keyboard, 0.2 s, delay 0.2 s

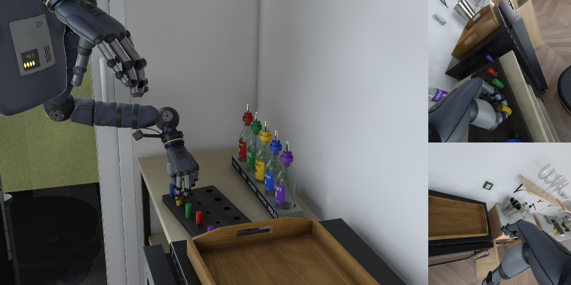R -168 253 913, 0 100 0, 93 0 -36, 96, tips 15 -12 123, 21 106 124, 4 106 125, -13 107 122, -28 104 102. L -102 761 1545, -1 100 0, -49 -1 87, 7, tips 15 -33 125, 25 -55 126, 6 -57 125, -10 -40 64, -21 -39 58. Base. Camera 819, 0 36 93, 100 0 0

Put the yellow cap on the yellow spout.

L> r9 w1 q1 x7 ring 0 0 -2
